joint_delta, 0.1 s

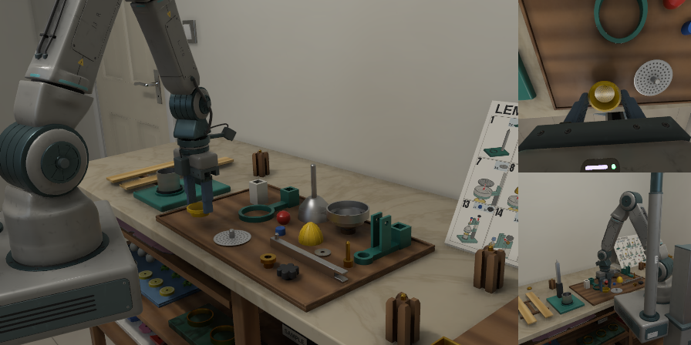R joints -27 24 7 134 -7 22 24, 358 195 64, 0 0 -100, 28 -96 0, 56. Torso joints 576. Camera 77 -929 486, 34 89 -30, 93 -37 -6

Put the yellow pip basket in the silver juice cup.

R456485509455512561540496
